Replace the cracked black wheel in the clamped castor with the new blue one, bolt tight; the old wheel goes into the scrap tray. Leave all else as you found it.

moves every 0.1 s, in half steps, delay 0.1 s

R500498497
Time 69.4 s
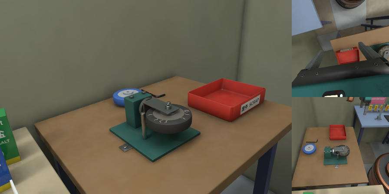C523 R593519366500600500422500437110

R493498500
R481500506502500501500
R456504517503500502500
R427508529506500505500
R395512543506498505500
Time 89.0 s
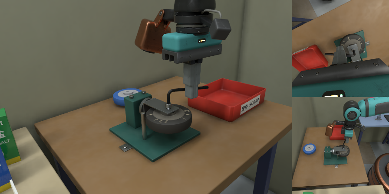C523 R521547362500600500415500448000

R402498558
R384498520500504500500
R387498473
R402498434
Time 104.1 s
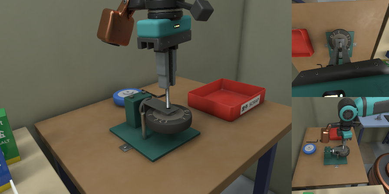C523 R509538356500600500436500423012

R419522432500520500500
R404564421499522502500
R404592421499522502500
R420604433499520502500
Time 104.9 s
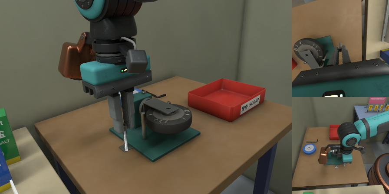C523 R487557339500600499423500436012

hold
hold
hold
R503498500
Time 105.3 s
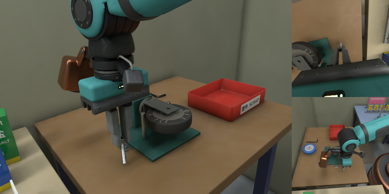C523 R487561338500600499423500436012

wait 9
R503502500502500501500
R502506501
R502508501
R502508501
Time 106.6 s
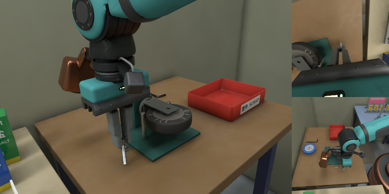C523 R487561338500600500423500436012

hold
R501502498500502500512
hold
hold
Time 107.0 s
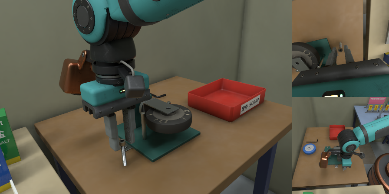C523 R487562338500600500423500437024

hold
hold
hold
hold
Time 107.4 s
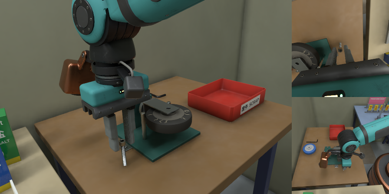C523 R487562338500600500423500437024

hold
hold
R503486500
R504472501
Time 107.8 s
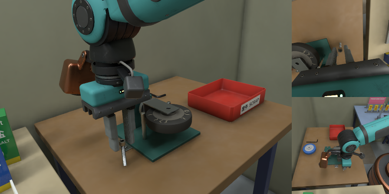C523 R487562338500600500422500437024

R509452504
R519438514
R544428532
R569428552
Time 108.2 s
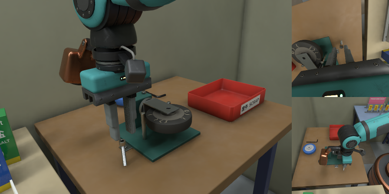C523 R489554340500600500423500437024

R593442572
R605462580500500500540
R600490577501500498540
R584508565501500498540
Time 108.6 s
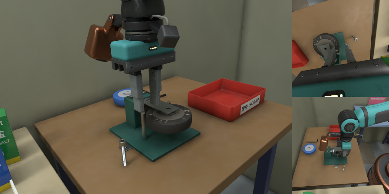C523 R503547352499600500422499437051

R556524543501498498540
R531530522501500498540
R513524507501500498521
hold
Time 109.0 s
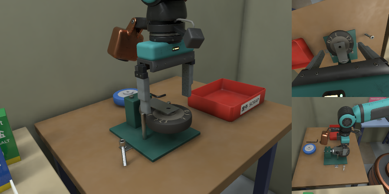C523 R510552357500600500423500437110

R501502498500500500500
hold
hold
hold
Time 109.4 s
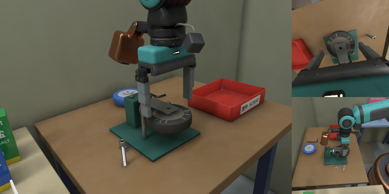C523 R510552357500600500423500437110

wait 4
R501508498
R501518498
R501532498
R501538498
R501540498
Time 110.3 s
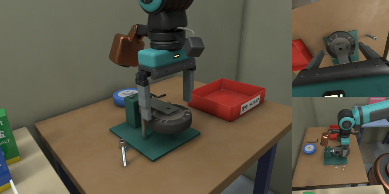C523 R510555357500600500423500437110

R501536498
R501524498
hold
hold
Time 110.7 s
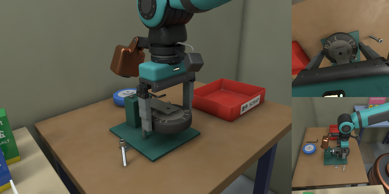C523 R510561357500600500423500437110

hold
R500498500500500500479
hold
hold
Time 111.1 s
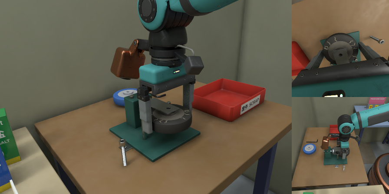C523 R510561357500600500423500437100

hold
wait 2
R511496488
R521496474
R542496449
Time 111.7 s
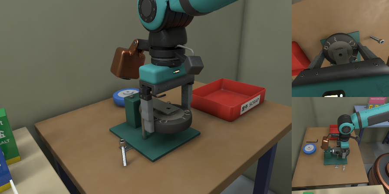C523 R511561356500600500423500437099

R557496430
R565496424
R567496430
R567492462
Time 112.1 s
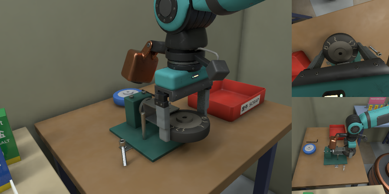C523 R520561346500600500423500437099

R569488503
R574480555
R579474599
R580470632
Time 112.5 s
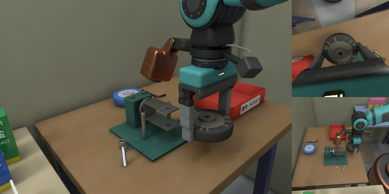C523 R531559350500600499423500437099

R581470647
R580470656
R579472660
R578474662
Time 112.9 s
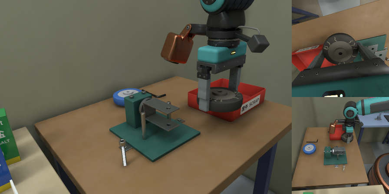C523 R543555373500600499423499437099

R575482660
R570494646
R559508626
R540522588
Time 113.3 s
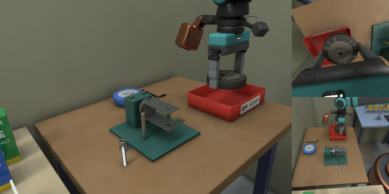C523 R554554396500600499423499437099

R524530552
R509524521
hold
R500502500
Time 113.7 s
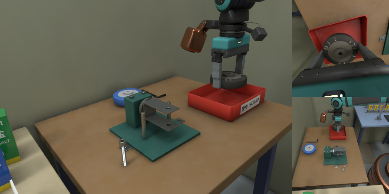C523 R557558403500600499423500437099

hold
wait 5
R498496496
hold
hold
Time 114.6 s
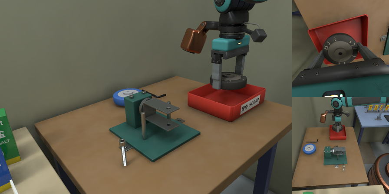C523 R557558403500600500423500437099

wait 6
R500506497
R498518496
R498540496
R498556496
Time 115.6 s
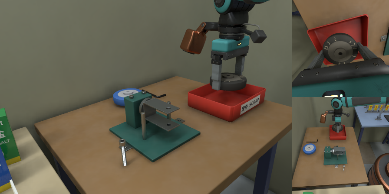C523 R557560403500600500423500437099

R498558496
R500550497
R500534497
R500524497
